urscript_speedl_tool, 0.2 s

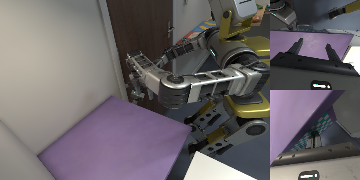R -112 642 692, -43 71 -56, -42 40 82, 2. L -18 468 605, 10 99 -6, 70 -11 -71, 78. Base. Camera 719, -9 58 81, 99 15 0

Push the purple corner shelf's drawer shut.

speedl(in_tool([-0.020, 0.013, -0.041, 0.00, 0.00, 0.00]), a=5) # right
rq_move(241) # right
speedl(in_tool([0.000, 0.000, 0.000, 0.00, 0.00, 0.00]), a=5) # left
rq_move(74) # left
set_base([0.000, 0.000, 0.00])
